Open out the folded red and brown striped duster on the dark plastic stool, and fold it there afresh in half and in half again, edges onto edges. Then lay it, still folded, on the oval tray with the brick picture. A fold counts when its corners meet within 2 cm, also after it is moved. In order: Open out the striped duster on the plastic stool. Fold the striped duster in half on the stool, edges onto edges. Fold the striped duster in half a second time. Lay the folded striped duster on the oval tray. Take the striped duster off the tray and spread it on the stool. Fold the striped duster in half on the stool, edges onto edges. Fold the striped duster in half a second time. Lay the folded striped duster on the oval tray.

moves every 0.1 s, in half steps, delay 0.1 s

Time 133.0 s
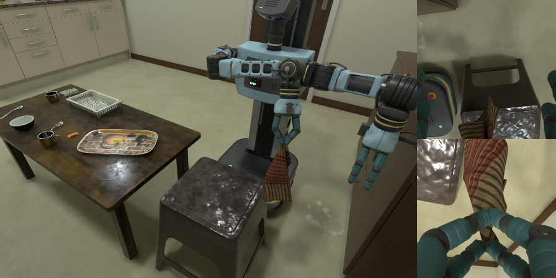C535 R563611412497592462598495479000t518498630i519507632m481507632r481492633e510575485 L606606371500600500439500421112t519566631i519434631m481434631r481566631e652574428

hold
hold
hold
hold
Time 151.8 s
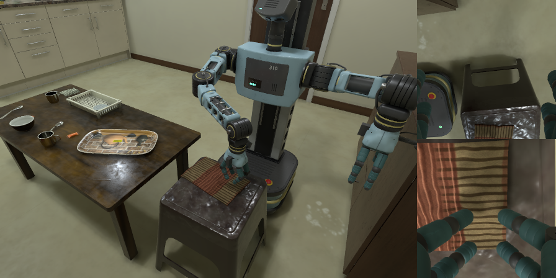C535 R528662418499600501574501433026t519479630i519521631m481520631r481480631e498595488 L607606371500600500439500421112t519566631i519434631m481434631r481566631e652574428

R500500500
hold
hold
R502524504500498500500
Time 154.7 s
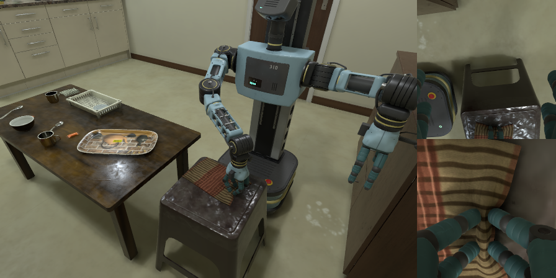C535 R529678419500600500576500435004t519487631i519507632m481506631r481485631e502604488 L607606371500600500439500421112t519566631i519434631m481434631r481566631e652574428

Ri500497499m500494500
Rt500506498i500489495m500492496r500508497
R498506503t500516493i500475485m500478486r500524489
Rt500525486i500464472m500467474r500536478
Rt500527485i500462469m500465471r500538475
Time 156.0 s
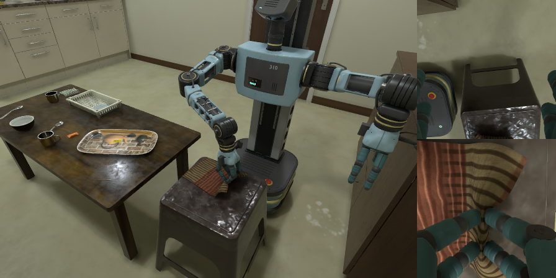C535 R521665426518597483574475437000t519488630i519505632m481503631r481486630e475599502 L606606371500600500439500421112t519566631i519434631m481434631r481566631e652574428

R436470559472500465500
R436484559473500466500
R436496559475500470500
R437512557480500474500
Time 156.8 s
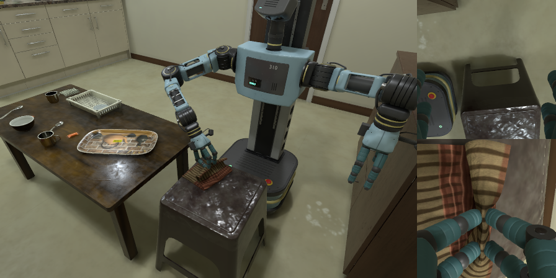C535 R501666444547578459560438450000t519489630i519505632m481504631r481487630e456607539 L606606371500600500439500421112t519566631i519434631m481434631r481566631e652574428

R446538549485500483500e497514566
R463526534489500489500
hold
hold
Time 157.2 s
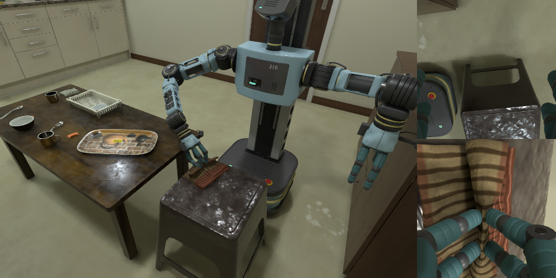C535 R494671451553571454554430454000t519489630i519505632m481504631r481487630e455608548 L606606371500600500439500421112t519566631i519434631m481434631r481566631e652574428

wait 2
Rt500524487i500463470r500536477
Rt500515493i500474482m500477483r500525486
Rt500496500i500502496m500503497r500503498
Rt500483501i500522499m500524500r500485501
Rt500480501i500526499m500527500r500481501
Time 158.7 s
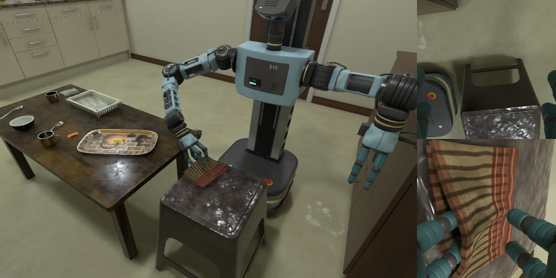C535 R491670454553571454554430454028t519476630i519521629m481521629r481480629e455607552 L606606371500600500439500421112t519566631i519434631m481434631r481566631e652574428

R480448515527498531500t500504500i500496500m500496500r500504500
R490442503532496538500t500488503i500517504m500517504r500483504
R496448492526484538500
R496462489515470532500
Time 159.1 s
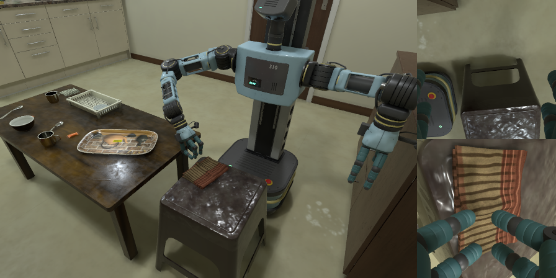C535 R487662456540585466566447446025t519477630i519519629m481519630r481482629e453600548 L606606371500600500439500421112t519566631i519434631m481434631r481566631e652574428

R499476489506454528500
R499482489501446524500
R500486490498442522500e506486451
R500486490500442520500
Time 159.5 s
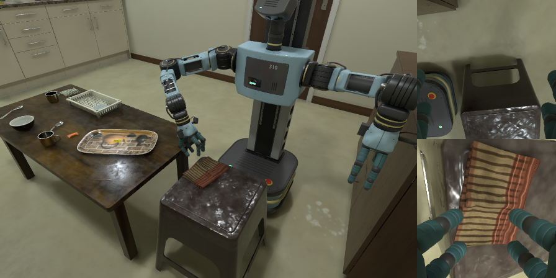C535 R486658454532592479585462464043t519470631i519529631m481530631r481471631e454598540 L606606371500600500439500421112t519566631i519434631m481434631r481566631e652574428

R501486488498442519500
R501486488500442520500
R501488486498442519500
R501488486497442520500
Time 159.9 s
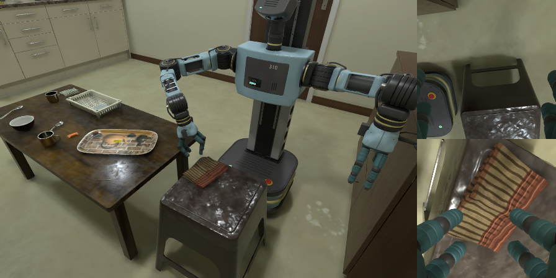C535 R486656453527596489596472497043t519470631i519529631m481530631r481471631e455596532 L606606371500600500439500421112t519566631i519434631m481434631r481566631e652574428

R501488486497444520500
R503488487498444522500
R501486486500444520500
R501488486500442520500
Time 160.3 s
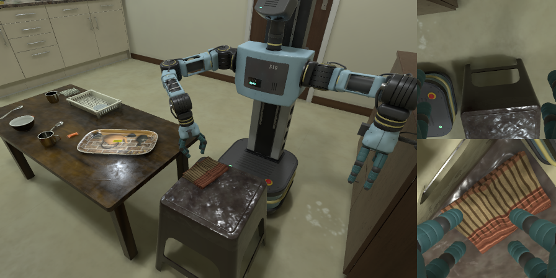C535 R486654450518598496594484530043t519470631i519529631m481530631r481471631e457595525 L606606371500600500439500421112t519566631i519434631m481434631r481566631e652574428

R501488486498442519500e513484467
R501488488497442520500e513482467
R501488488497442520500e512482471
R501488488498446519500e511484476
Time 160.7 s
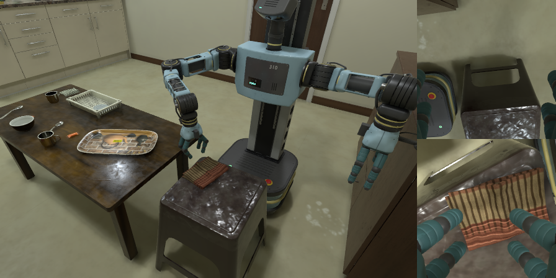C535 R486652447507600499579495561043t519470631i519529631m481530631r481471631e459592520 L606606371500600500439500421112t519566631i519434631m481434631r481566631e652574428

R502490491500462513500
hold
R500498500500494503500
hold
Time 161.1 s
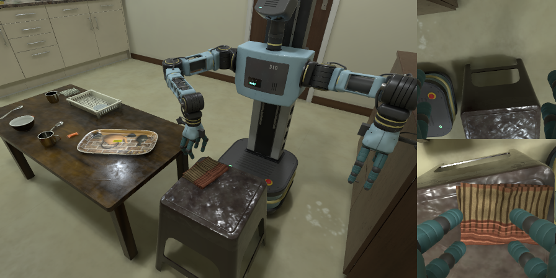C535 R486650446500600500565500576043t519470631i519529631m481530631r481471631e461590518 L606606371500600500439500421112t519566631i519434631m481434631r481566631e652574428

hold
R499524492t500505500i500495500m500495500r500505500
R500548480
R499568472498502499500
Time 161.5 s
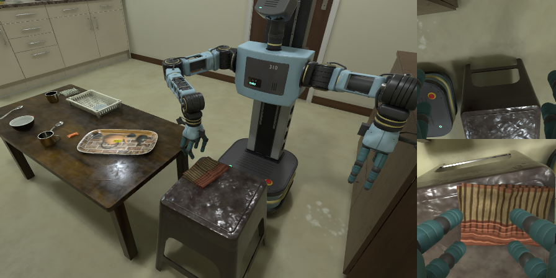C535 R486652445499600500565500576040t519472631i519528631m481528631r481472631e461592516 L606606371500600500439500421112t519566631i519434631m481434631r481566631e652574428

R499572469t500507498i500490498m500490498r500510498
R499574469t500501500i500499500m500499500r500501500
R498572470499502502500
R499572472
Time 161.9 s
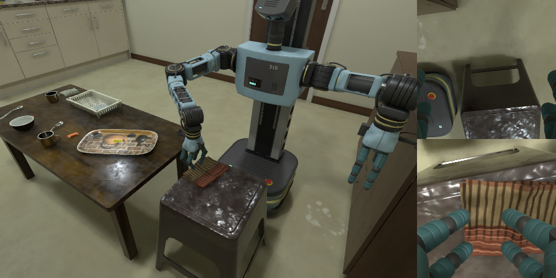C535 R486665439500600500565500576028t519477631i519522630m481522630r481478630e466598511 L606606371500600500439500421112t519566631i519434631m481434631r481566631e652574428

R500570474
R499560482
R500546490
R500528497
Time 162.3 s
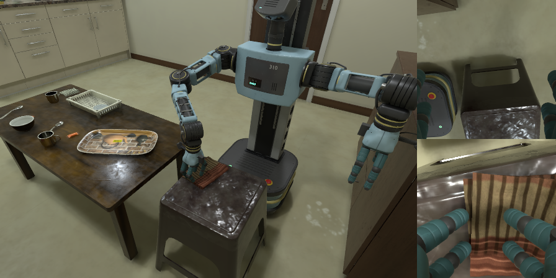C535 R486676435500600501566500575032t519476631i519524631m481525631r481476631e471603507 L606606371500600500439500421112t519566631i519434631m481434631r481566631e652574428

hold
hold
Ri500501501
Rm500500501
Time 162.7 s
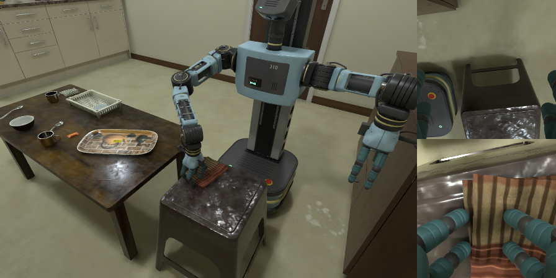C535 R486678435500600500566500575032t519476631i519524630m481525630r481476631e471604507 L606606371500600500439500421112t519566631i519434631m481434631r481566631e652574428

Rt500506500i500497501m500496501r500504500
hold
hold
Rt500506499i500496500m500496500r500504500
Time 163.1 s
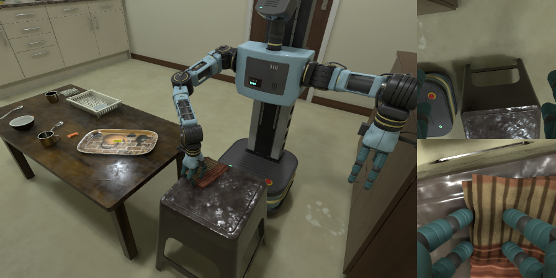C535 R486677435500600501566499575026t519481631i519523631m481523631r481479631e471604507 L607606371500600500439500421112t519566631i519434631m481434631r481566631e652574428

Rt500506500i500496500m500495500r500504500
Rr500504500
Rt500505500i500496500r500504500
Rt500505500m500496500r500504500
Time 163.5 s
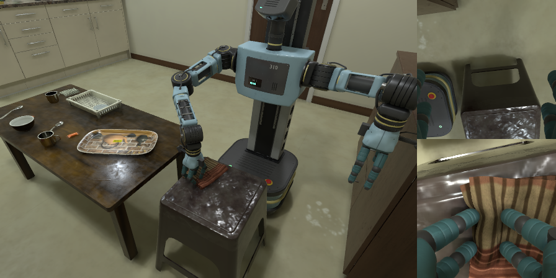C535 R486678435500600501566499575018t519487631i519521630m481521631r481483631e471604507 L607606371500600500439500421112t519566631i519434631m481434631r481566631e652574428

Rt500505500i500496501r500504501
Rt500505500i500502500m500501500r500504500
Rt500505500i500502501r500505500
Rt500506500r500506500
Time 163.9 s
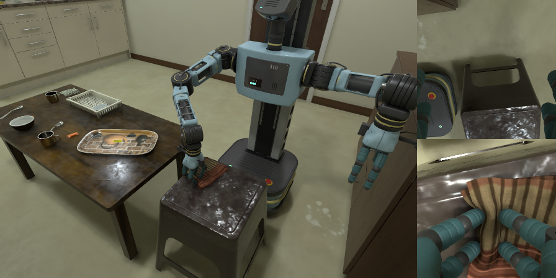C535 R486678435500600500566500575012t519492631i519520630m481520630r481487631e471604507 L607606371500600500439500421112t519566631i519434631m481434631r481566631e652574428

Rt500506500m500502501
Rt500506500r500505500
Rm500502501r500506500
Rr500506500
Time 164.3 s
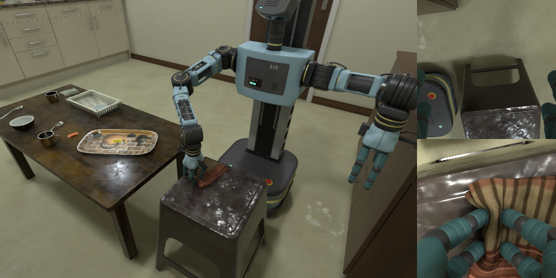C535 R486678435500600500566500575008t519497632i519521630m481521630r481493631e471604507 L607606371500600500439500421112t519566631i519434631m481434631r481566631e652574428

Rt500503499r500506500
Rt500504498i500499500m500500501r500502498
Rt500513493i500484495m500485496r500516491
Rt500522486i500470486m500471487r500528480
Rt500527480i500461478m500462478r500535471
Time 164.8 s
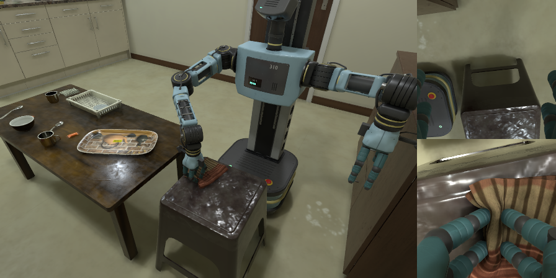C535 R486678435500600500566500575005t519499631i519520630m481520630r481498630e471604507 L607606371500600500439500421112t519566631i519434631m481434631r481566631e652574428

Rt500526481m500463479r500532473
Rt500525482i500463479m500464480r500531474
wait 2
R504494508493502505500
R507478513488502509500e476480521
R512464517484500513500m500465480
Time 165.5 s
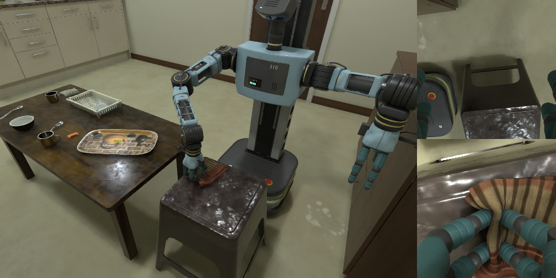C535 R486677435499600499566502575003t519500631i519519629m481518629r481500629e469603509 L606606371500600500439500421112t519566631i519434631m481434631r481566631e652574428

R512456517484500513500
R510466513490500510500
hold
hold
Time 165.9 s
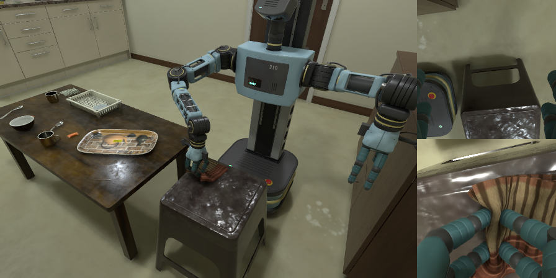C535 R488671437492599491566512574003t519500631i519519629m481518629r481500629e466599512 L606606371500600500439500421112t519566631i519434631m481434631r481566631e652574428

hold
R510488513491500508500
R521480524481500518500
R528476532473500525500
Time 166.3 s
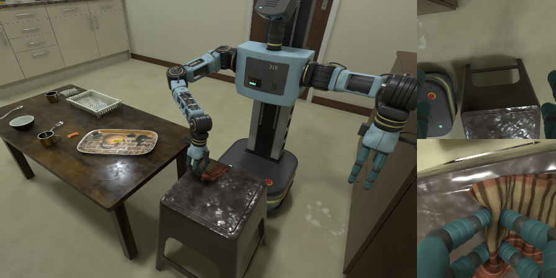C535 R489669439487598487565518574003t519500631i519519629m481518629r481500629e464598514 L606606371500600500439500421112t519566631i519434631m481434631r481566631e652574428

R528480535469500527500
R528484535469500527500
R532490538469500527500i500464480
R537496544470500525500
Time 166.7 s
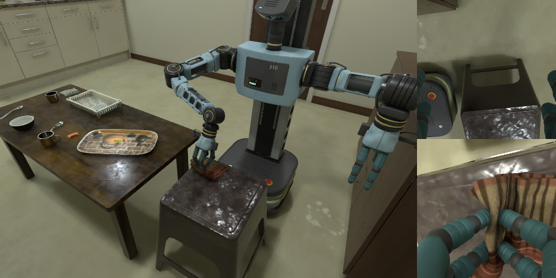C535 R494666444472591469560542568003t519500631i519518629m481517629r481499630e462597518 L606606371500600500439500421112t519566631i519434631m481434631r481566631e652574428

R544504550471500523500
R548514555476500521500
R550522557478500518500
R550526557482500516500
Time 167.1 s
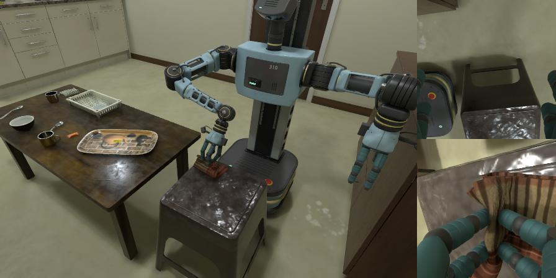C535 R502668453461581456553559560002t519499631i519518629m481517629r481499630e463601517 L606606371500600500439500421112t519566631i519434631m481434631r481566631e652574428

R545526553483500515500e523534480
R532518538e519522482
R517510521493500505500
hold
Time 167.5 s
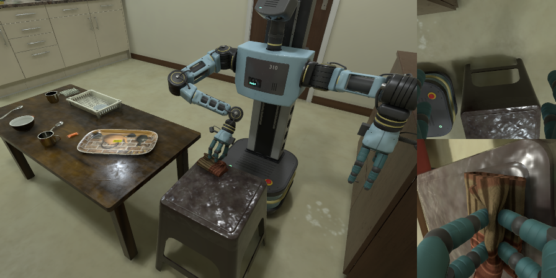C535 R508671459456574450549567556002t519499631i519517629m481517629r481499630e466605515 L606606371500600500439500421112t519566631i519434631m481434631r481566631e652574428

hold
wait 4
R489498489
R480498480
R480498480
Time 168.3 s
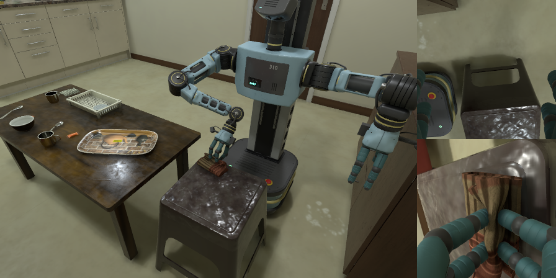C535 R507671458456574450549567555002t519499631i519517629m481517629r481499630e465605515 L606606371500600500439500421112t519566631i519434631m481434631r481566631e652574428

hold
hold
R499500502
hold
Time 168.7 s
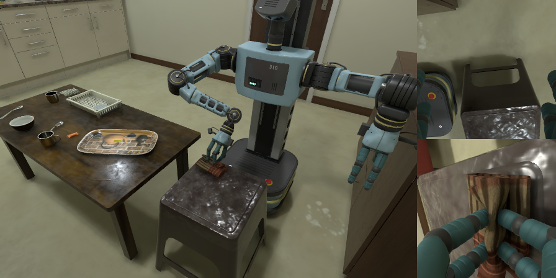C535 R505671456456574450549567555002t519499631i519517629m481517629r481499630e465604515 L606606371500600500439500421112t519566631i519434631m481434631r481566631e652574428

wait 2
Rt500522484i500468484m500469484r500529477
Rt500506493i500482493m500482493r500511491
Rt500486499i500499501m500499501r500487500
Rt500479500i500507502m500506502r500479501
Rt500480500i500510503m500508502r500478501
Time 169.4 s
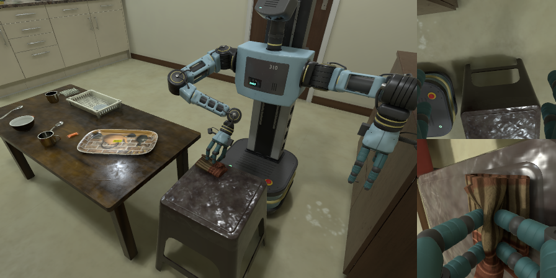C535 R505671456456574450549567555012t519488630i519516629m481517630r481489630e465604515 L606606371500600500439500421112t519566631i519434631m481434631r481566631e652574428

Rt500486500m500508502r500483501
Rt500496500i500504501m500504501r500493500
Rm500501500r500499500
R509498512t500502500r500502500
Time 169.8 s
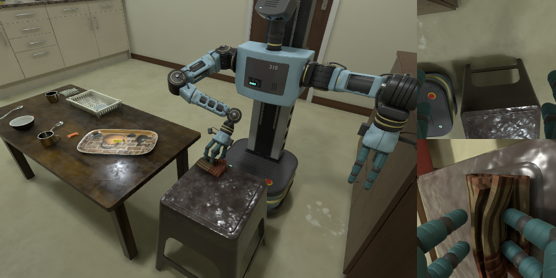C535 R505671456456574450549567555032t519475631i519524631m481523631r481475631e465604515 L606606371500600500439500421112t519566631i519434631m481434631r481566631e652574428

R523494529
R533482539507500495500t500501500
R532462538517500485500r500501500
R520446526528502474500
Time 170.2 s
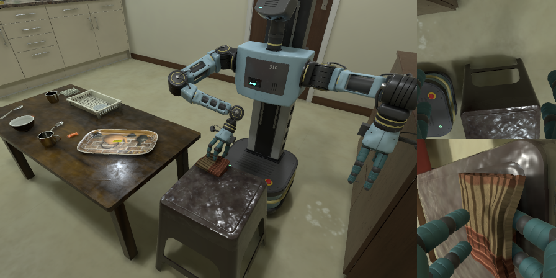C535 R510669462458577452551564558031t519477631i519524631m481523631r481476631e465604515 L606606371500600500439500421112t519566631i519434631m481434631r481566631e652574428

R506438512536506467500
R499446502530518465500
R495460496519536469500
R494476495508552473500
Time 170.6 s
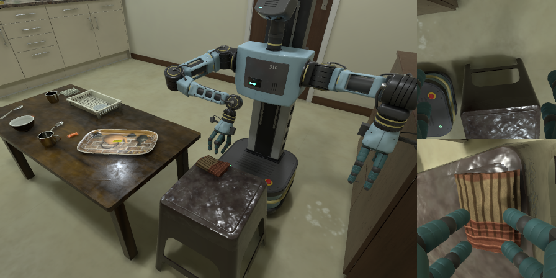C535 R511660463470591470567542561031t519477631i519524631m481523631r481477631e462600518 L606606371500600500439500421112t519566631i519434631m481434631r481566631e652574428

R494484495502560478500
R492488494500564480500
R492490494500564480500
R491492495500562480500
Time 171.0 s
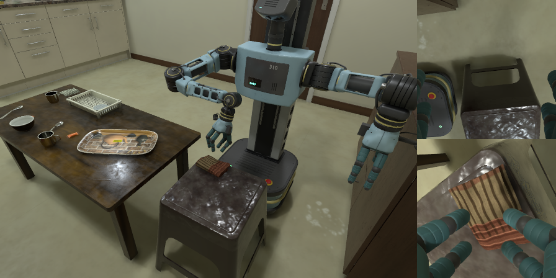C535 R510658462474595482589531533031t519477631i519524631m481523631r481477631e463602518 L606606371500600500439500421112t519566631i519434631m481434631r481566631e652574428

R489492494500562480500
R489490494500562480500e502504501
R489490494500562480500
R488490493502562481500
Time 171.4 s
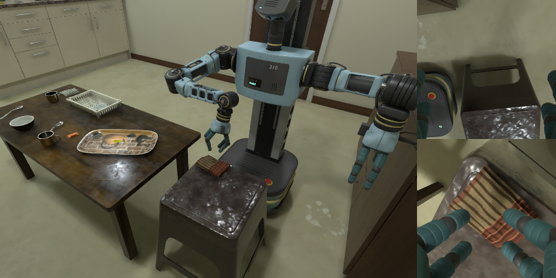C535 R508656461480598491598520497031t519477631i519524631m481523631r481477631e463603518 L606606371500600500439500421112t519566631i519434631m481434631r481566631e652574428

R488492493502562481500
R489492494500562480500
R488492496500562480500
R488492496500562480500
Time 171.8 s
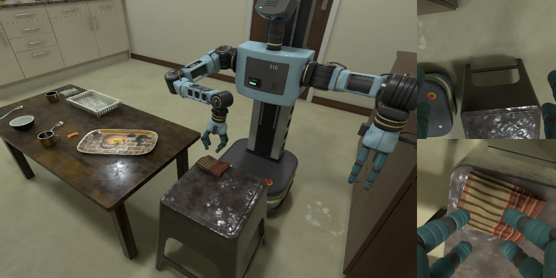C535 R506655460490599498592508461031t519477631i519524631m481523631r481477631e463605520 L606606371500600500439500421112t519566631i519434631m481434631r481566631e652574428

R488492496500562480500
R491494495500552484500
R494496498
hold
